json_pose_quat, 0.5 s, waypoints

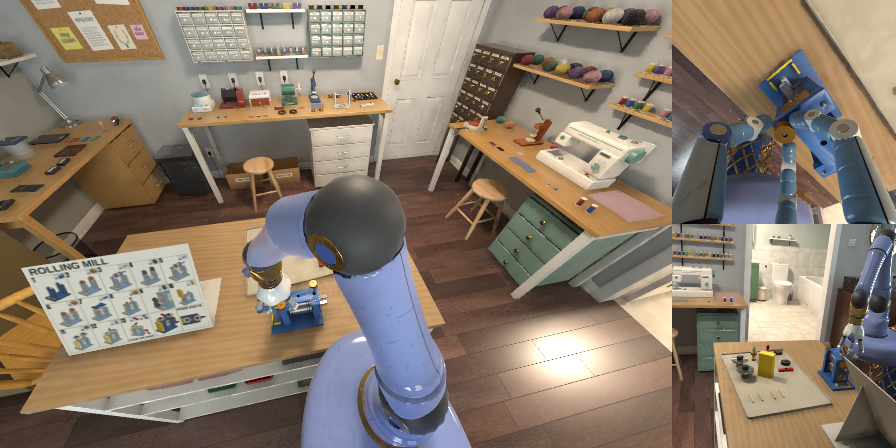R 333 247 141, 0 0 -100, 38 -93 0, 30, tips 0 -24 146, 21 4 144, -17 17 145. Base. Camera 19 137 784, 69 -12 -72, -17 -98 0
{"arm": {"position": [0.333, 0.247, 0.141], "rotation": [0.001, -0.981, -0.194, -0.001], "gripper": 0.030, "thumb": [0.000, -0.024, 0.146], "index": [0.021, 0.004, 0.144], "middle": [-0.017, 0.017, 0.145]}, "base": [0.000, 0.000, 0.000]}

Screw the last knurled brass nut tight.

{"arm": {"position": [0.333, 0.246, 0.140], "gripper": 0.039, "thumb": [0.000, -0.026, 0.146], "index": [0.024, 0.017, 0.147], "middle": [-0.023, 0.013, 0.147]}}
